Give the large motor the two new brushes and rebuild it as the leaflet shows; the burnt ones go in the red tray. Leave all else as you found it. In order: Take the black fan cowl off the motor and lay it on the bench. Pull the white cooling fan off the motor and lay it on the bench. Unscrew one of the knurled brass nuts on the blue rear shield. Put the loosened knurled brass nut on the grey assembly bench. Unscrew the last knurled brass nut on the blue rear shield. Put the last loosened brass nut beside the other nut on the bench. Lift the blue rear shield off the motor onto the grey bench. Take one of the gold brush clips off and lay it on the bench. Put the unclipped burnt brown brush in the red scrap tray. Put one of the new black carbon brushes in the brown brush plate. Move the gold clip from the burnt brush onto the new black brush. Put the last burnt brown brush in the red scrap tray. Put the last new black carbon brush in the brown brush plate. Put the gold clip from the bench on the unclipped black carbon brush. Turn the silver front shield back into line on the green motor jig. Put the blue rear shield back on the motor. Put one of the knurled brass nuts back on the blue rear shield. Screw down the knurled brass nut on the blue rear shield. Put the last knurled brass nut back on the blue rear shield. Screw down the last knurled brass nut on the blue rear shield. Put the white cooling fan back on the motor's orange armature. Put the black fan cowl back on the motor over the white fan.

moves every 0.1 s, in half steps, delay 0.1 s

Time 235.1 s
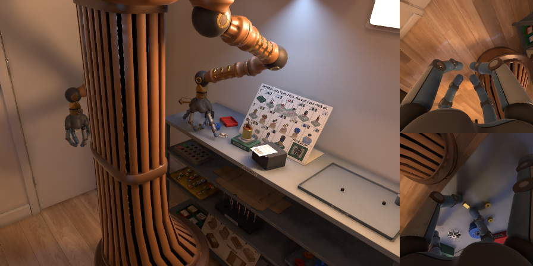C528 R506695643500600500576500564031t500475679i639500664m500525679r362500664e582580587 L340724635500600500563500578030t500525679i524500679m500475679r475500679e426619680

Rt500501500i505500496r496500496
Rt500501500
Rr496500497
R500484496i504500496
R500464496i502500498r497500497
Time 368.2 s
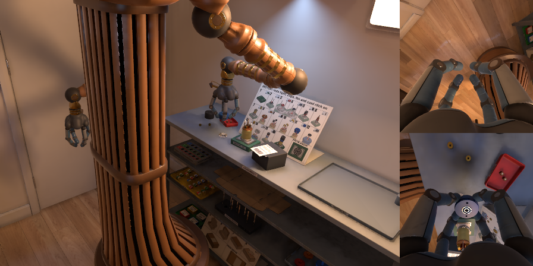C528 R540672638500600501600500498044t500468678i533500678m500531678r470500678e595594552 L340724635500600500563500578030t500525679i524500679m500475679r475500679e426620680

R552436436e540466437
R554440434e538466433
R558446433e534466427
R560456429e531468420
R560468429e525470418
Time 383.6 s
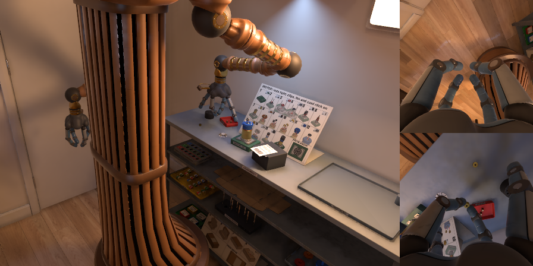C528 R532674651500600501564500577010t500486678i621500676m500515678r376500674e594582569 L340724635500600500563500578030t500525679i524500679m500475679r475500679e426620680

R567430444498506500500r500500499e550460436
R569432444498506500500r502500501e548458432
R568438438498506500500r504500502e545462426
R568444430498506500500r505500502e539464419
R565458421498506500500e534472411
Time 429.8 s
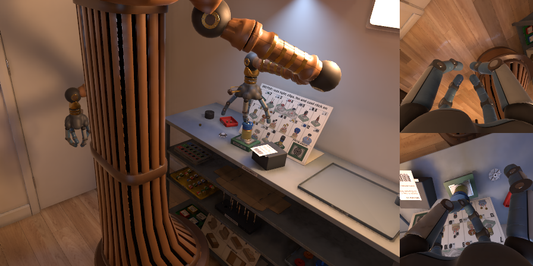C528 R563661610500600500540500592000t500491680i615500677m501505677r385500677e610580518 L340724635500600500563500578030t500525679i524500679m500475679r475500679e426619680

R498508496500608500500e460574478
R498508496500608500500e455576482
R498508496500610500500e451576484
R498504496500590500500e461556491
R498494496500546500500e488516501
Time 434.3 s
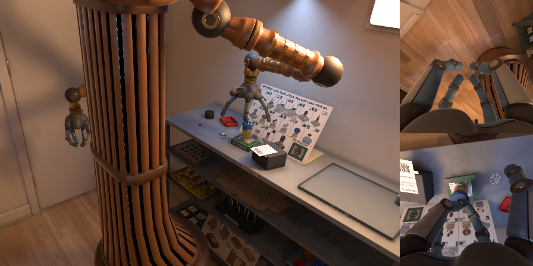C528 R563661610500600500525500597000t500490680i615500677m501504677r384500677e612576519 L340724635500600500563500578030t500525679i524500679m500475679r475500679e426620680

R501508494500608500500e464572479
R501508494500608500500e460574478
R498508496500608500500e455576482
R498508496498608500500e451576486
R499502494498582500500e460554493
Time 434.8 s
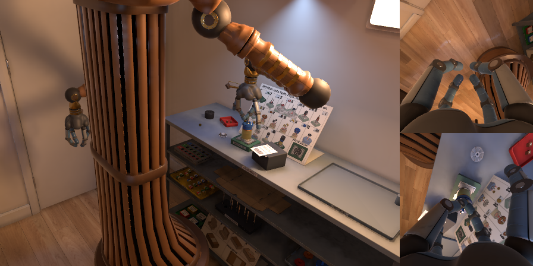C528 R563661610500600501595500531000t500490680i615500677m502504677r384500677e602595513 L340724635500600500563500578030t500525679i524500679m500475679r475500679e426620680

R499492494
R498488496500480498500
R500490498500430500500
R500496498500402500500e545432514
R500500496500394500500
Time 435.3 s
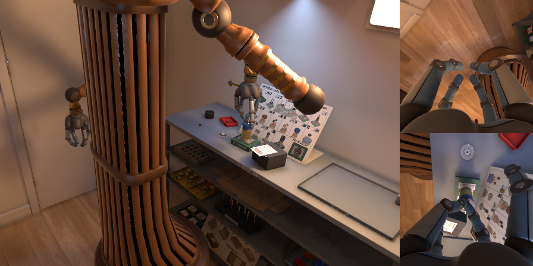C528 R563659610500600500598500521000t500490680i615500677m501505677r384500677e601597513 L340724635500600500563500578030t500525679i524500679m500475679r475500679e426619680

R500498498500394500500e538432519
R500498498500398502500
R500498496500398502500e530432521
R500498496500398502500
R500502498500418500500
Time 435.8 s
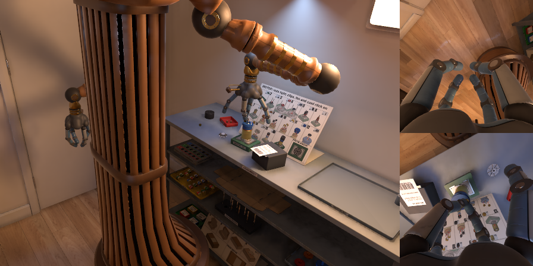C528 R563659610500600500535500594000t500490680i615500677m501505677r384500677e611578518 L340724635500600500563500578030t500525679i524500679m500475679r475500679e426620680

R500514498500460500500
R500516498500510502500
R498510496502560502500e485538485
R498508496500594500500
R498508496500604500500
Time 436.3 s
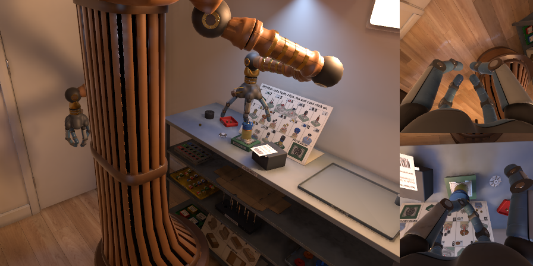C528 R563661610500600500518500598000t500490680i615500677m501504677r384500677e612575519 L340724635500600500563500578030t500525679i524500679m500475679r475500679e426620680

R498508496500606500500
R500508496500608500500e462572481
R500508496500608500500e459570484
R499508494500608500500e453572484
R499506494498596500500e455566488
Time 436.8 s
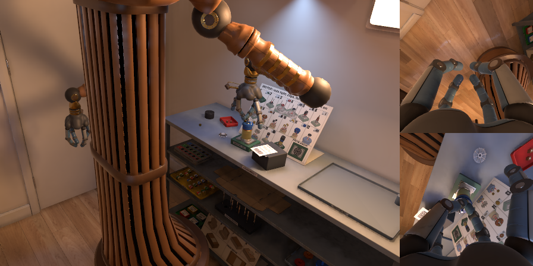C528 R563661610500600501592500539000t500490680i615500677m502504677r384500677e603594513 L340724635500600500563500578030t500525679i524500679m500475679r475500679e426620680

R499496494498556500500
R498488496
hold
hold
R500498496
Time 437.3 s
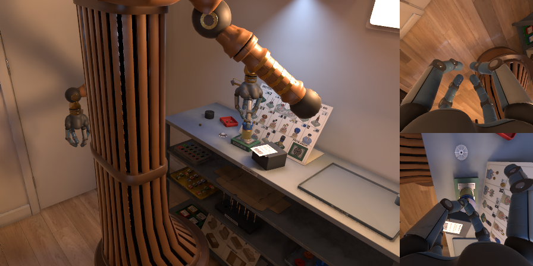C528 R563659610500600500600500495000t500490680i615500677m501505677r384500677e597602512 L340724635500600500563500578030t500525679i524500679m500475679r475500679e426620680

hold
hold
R498498498500494500500
R498500498500484500500t500507495i505500498m499494495r496500498
R500500498502474500500t500499498i515500492m499504499r485500492
R500498496502468500500t500491499i523500487m499514501r478500487
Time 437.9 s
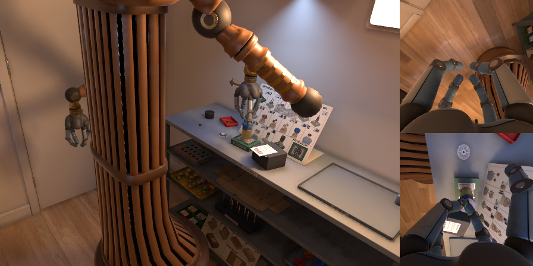C528 R563659610500600500600500503000t500490679i618500676m501505677r382500676e598601512 L340724635500600500563500578030t500525679i524500679m500475679r475500679e426620680

R500498496500464500500t500489501i518500489m499515503r480500487e520470506
R500500498500462500500t500492501i516500488r485500489
R500500498500462500500m500506501r490500492
R498498498500462500500m500502500
R500498498500462500500
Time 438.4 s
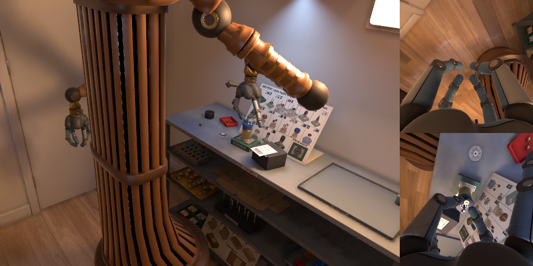C528 R563659610500600500593500538021t500480679i645500659m500520679r355500659e602595513 L340724635500600500563500578030t500525679i524500679m500475679r475500679e426620680

R500498498500462502500
R500498496500462500500e517470508
R500500496500462500500
R500500498500462500500
R500498498500464502500
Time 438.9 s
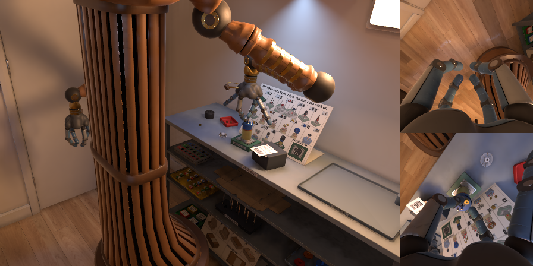C528 R563659610500600500572500569021t500480679i646500658m500520679r354500658e607587515 L340724635500600500563500578030t500525679i524500679m500475679r475500679e426620680

R498498498500466502500
R498500498500468500500
R500504498502476500500e510482505
R500508496502486500500
R500514496500494500500
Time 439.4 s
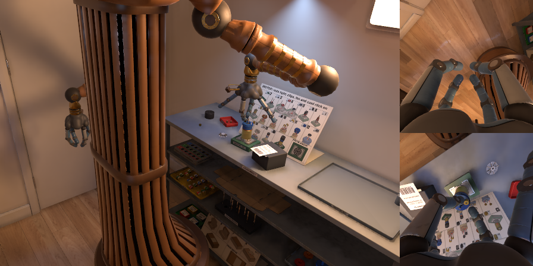C528 R563660610500600500550500587021t500480679i646500658m500521679r354500658e609582517 L340724635500600500563500578030t500525679i524500679m500475679r475500679e426620680

R500520498
R500514498
hold
Rt500499500
Rt500505500m500495500
hold
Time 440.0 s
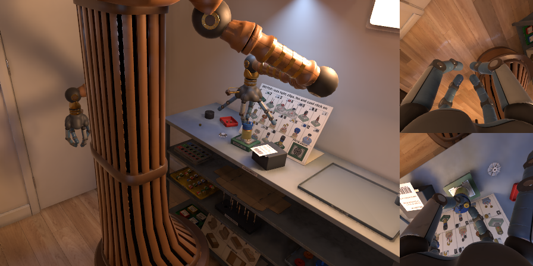C528 R563663610500600500549500587021t500480679i646500658m500520679r354500658e609583517 L340724635500600500563500578030t500525679i524500679m500475679r475500679e426620680

Rt500505500m500495500
Rt500505500m500495500
Rt500503498m500496498
Rt500508495i498500502m500489493r505500504
Rt500512492i494500505m500482488r507500506
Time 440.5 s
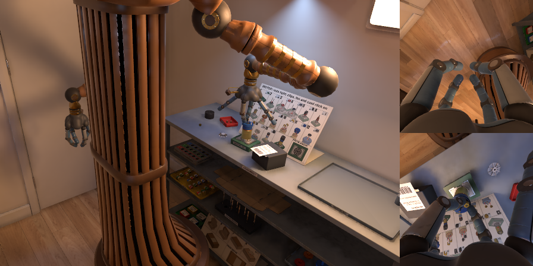C528 R563663610500600500549500587011t500485679i646500658m500516679r354500658e609583517 L340724635500600500563500578030t500525679i524500679m500475679r475500679e426620680

Rt500514491i491500507m500480487r508500506
Ri492500506r508500506
R498498498500510500500t500513492i492500506r508500506
R498498498500526500500i492500505r508500505
R498498498500536500500i492500505r508500505
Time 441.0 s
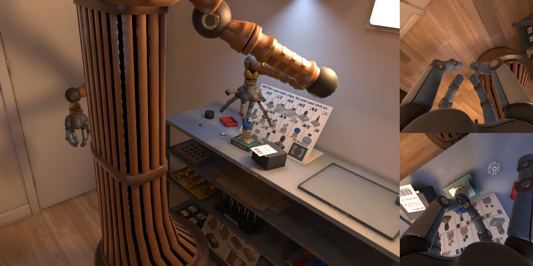C528 R563663610500600500554500584009t500486678i634500667m500515678r366500667e609583517 L340724635500600500563500578030t500525679i524500679m500475679r475500679e426620680

R498498498502538500500i492500505r508500505
R500498498502536500500i492500505r508500505
R498498498500536500500i491500505r509500505e488518497
R498498498500536500500m497481489r508500504
R498498498500536500500i495500502r506500503
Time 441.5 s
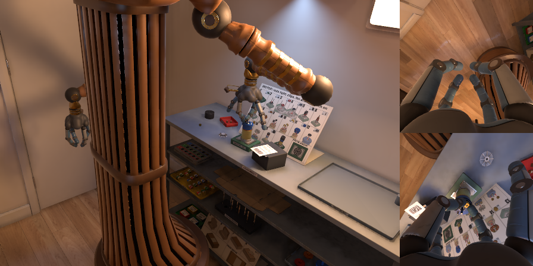C528 R563663610499600500580500560008t500487678i621500675m503514678r379500675e605590514 L340724635500600500563500578030t500525679i524500679m500475679r475500679e426620680

R498500498500528498500i496500502m495481489r504500502
R500500498500512498500
Rt500506497i499500500m497490495r500499500
Rt500499500i502500499m500501500r498500499
hold
Rt500499500m500502500
Rt500498500m499502500
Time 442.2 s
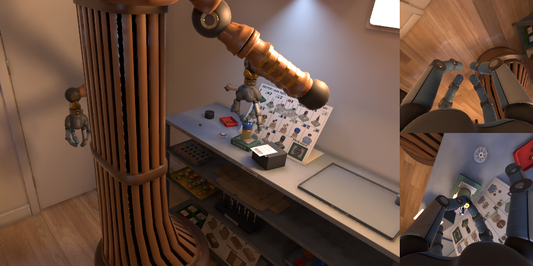C528 R563663610500600500588500547012t500485678i618500676m504516679r383500676e603594513 L340724635500600500563500578030t500525679i524500679m500475679r475500679e426620680

Rt500498500m499503500
Rt500497499
hold
Rt500498500i512500493m499501500r487500493
Rt500498501i517500490m498501500r481500489
Ri519500488m498501500r482500488
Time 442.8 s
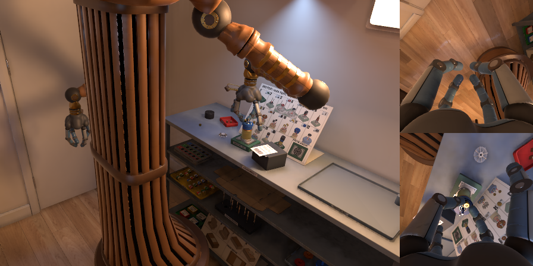C528 R563663610500600500588500547018t500481677i621500674m503519679r379500675e603594513 L340724635500600500563500578030t500525679i524500679m500475679r475500679e426620680

Ri515500490r485500489
Rt500499501i510500492m499501500r490500492
Ri506500495r493500494
Ri504500496
R498490498
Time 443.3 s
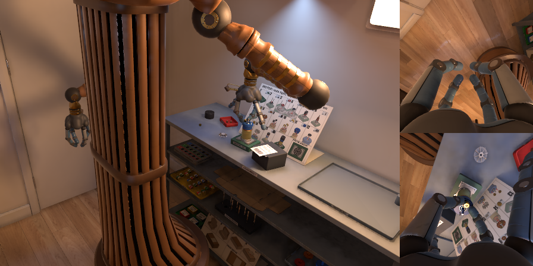C528 R563663610500600500588500547022t500479679i642500661m500520679r356500659e603594513 L340724635500600500563500578030t500525679i524500679m500475679r475500679e426620680

R498472498r499500499
R496454500i504500496
R492446503e512480519
R479456514t500496500m500504500e509484537
R459476531e499498558
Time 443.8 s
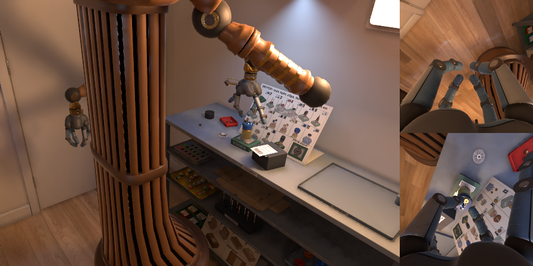C528 R562655610500600500588500547022t500479679i643500660m500521679r354500657e604591515 L340724635500600500563500578030t500525679i524500679m500475679r475500679e426620680

R440502545
R431526552
R429538552
R429544552e466528573
R429546550e464524571
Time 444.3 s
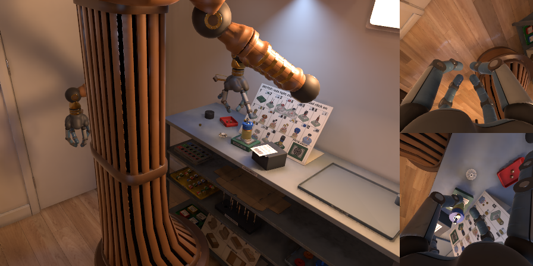C528 R546657623500600499588500547030t500475679i643500660m500524679r354500657e600596534 L340724635500600500563500578030t500525679i524500679m500475679r475500679e426620680

R429548550e460526569
R431548552e456526567
R431546552e452524566
R431546552e450522564
R429548552e449520562
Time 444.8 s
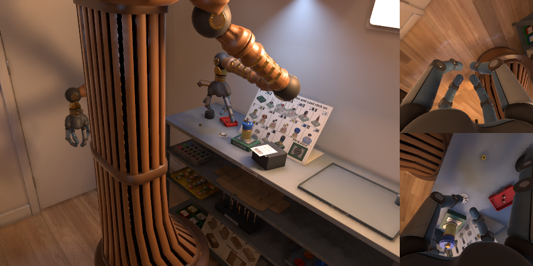C528 R527670638500600499588500547030t500475679i643500660m500524679r354500657e588602554 L340724635500600500563500578030t500525679i524500679m500475679r475500679e426620680

R433544551e447516560
R436542547e447514554
R446536540e454512544
R461526529e467508531
R479514516
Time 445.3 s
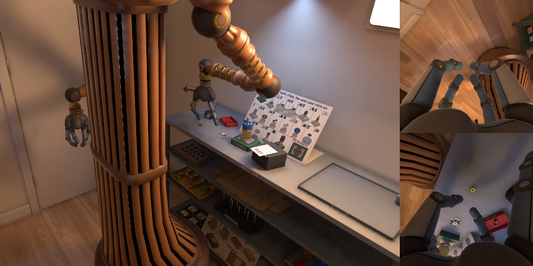C528 R510682652500600499588500547030t500475679i643500660m500524679r354500657e574606571 L340724635500600500563500578030t500525679i524500679m500475679r475500679e426620680

hold
hold
hold
hold
hold
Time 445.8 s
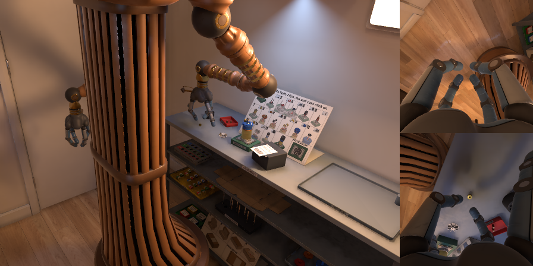C528 R507684654500600500588500547030t500475679i643500660m500524679r354500657e572607573 L340724635500600500563500578030t500525679i524500679m500475679r475500679e426620680

hold
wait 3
R500514502
R501528508
R501536510
R501538508
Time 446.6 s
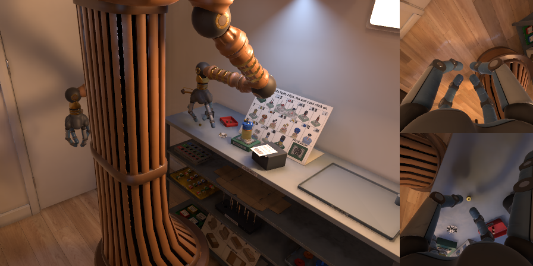C528 R507687655500600500588500547030t500475679i643500660m500524679r354500657e571608573 L340724635500600500563500578030t500525679i524500679m500475679r475500679e426620680

R500532502
R500520498e496500502
R500510498
hold
R500498496
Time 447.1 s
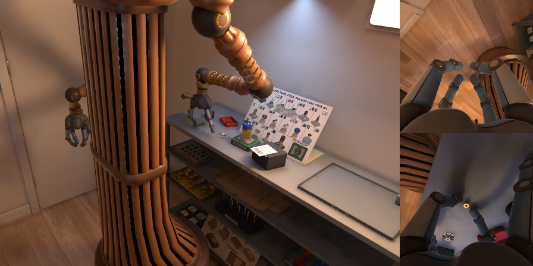C528 R507695657500600500588500547030t500475679i643500660m500524679r354500657e568609574 L340724635500600500563500578030t500525679i524500679m500475679r475500679e426619680

hold
hold
hold
Rt500505500i503500497m500496500
hold
Rt500506500m500495500
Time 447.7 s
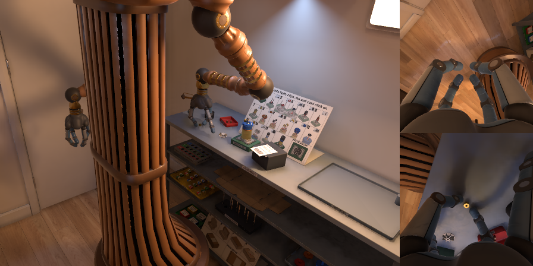C528 R507695657500600500588500547025t500478679i643500660m500523679r354500657e569609573 L340724635500600500563500578030t500525679i524500679m500475679r475500679e426620680

Rt500505500m500495500
Rt500505500m500495500
Rt500505500m500495500
Rt500506500m500495500
Rt500502499m500498499
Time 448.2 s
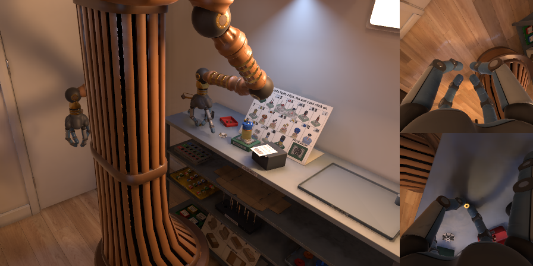C528 R507695657500600500588500547012t500485680i642500661m500517680r354500657e569609573 L340724635500600500563500578030t500525679i524500679m500475679r475500679e426620680

R500500498t500504497i502500498m500493496r503500503
Rt500507495i498500502m500488493r506500505
Ri494500505m500489494r508500506
Rt500507496i492500506m500489494r508500506
Rt500507496i492500506r508500506
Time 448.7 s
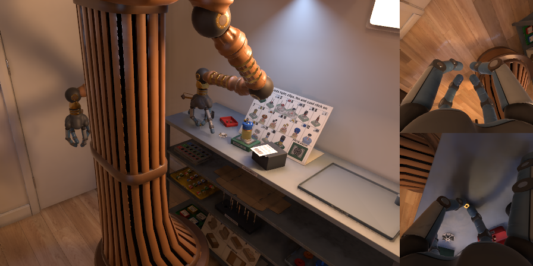C528 R508695657500600500588500547010t500487679i638500664m500516679r361500663e568609573 L340724635500600500563500578030t500525679i524500679m500475679r475500679e426620680

Ri494500504r508500505
Ri495500504r508500505
R500494498i495500503r508500505
R500484498i495500503r507500504
R500470496r508500504
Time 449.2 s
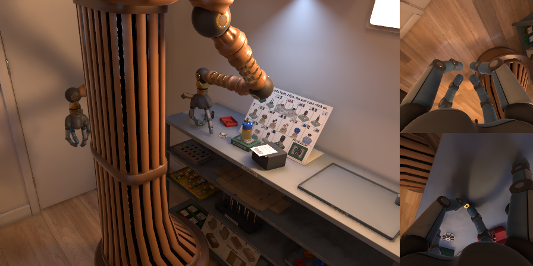C528 R507694657500600500588500547010t500487679i628500672m500516679r373500671e569609573 L340724635500600500563500578030t500525679i524500679m500475679r475500679e426620680

R500456496i496500502r507500504
R509450487
R525450468i497500502r505500503e534486481
R540450449i497500502r504500502e547486462
R552450436e553488446
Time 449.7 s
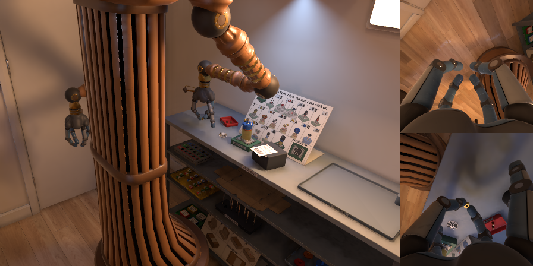C528 R511682652500600501588500547010t500487679i623500674m500516679r382500676e574607571 L340724635500600500563500578030t500525679i524500679m500475679r475500679e426620680

R556450431i500499500e553488438
R558450429e552486436
R558450427e550484434
R556450427e546480434
R558450429496498500500e544476433
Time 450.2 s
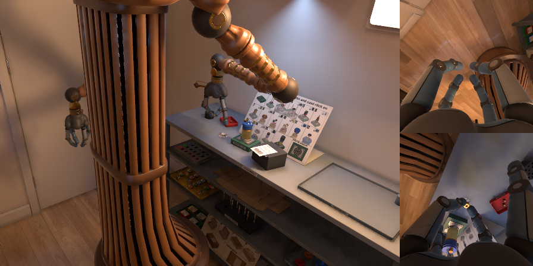C528 R526668634500600502588500547010t500487679i622499675m500516679r384500677e588604552 L340724635500600500563500578030t500525679i524500679m500475679r475500679e426620680

R562454431e544472432
R568458432498494500500e542470427
R574462434498490500500e543464423
R580468439498486500500e539458423
R585474445498482500500e537452423
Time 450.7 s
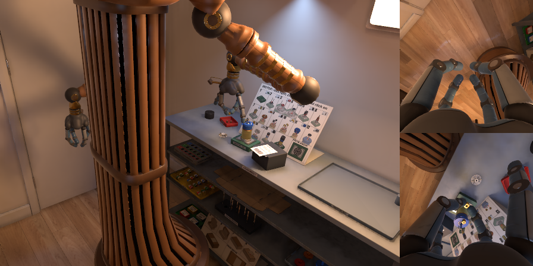C528 R544657615500600501585500553010t500487679i622499675m500516679r384500677e600596530 L340724635500600500563500578030t500525679i524500679m500475679r475500679e426620680

R586480451498480500500e532452426
R586488457498478500500e526454432
R575492466498480500500
R556496477498484500500
R531498487498490500500
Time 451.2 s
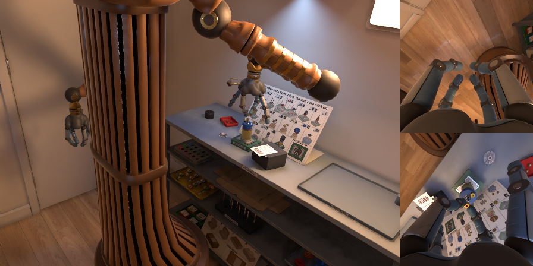C528 R566653604500600501574500568010t500487679i622499675m500516679r384500677e608584510 L340724635500600500563500578030t500525679i524500679m500475679r475500679e426620680

R513498493
hold
R498500498
Ri500501500m501488494
hold
